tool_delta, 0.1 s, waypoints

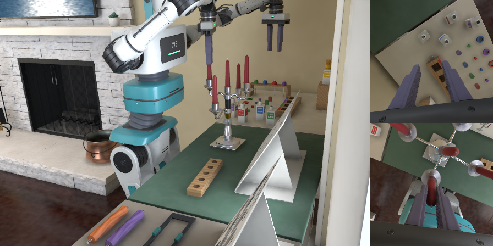R 92 272 1533, 0 100 0, -20 0 -98, 17. L 425 268 1769, 0 100 0, -64 0 77, 44. Base. Camera 1426, -2 34 94, 100 5 0

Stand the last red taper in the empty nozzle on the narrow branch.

R500500507500500500495 L500500500 B500500500
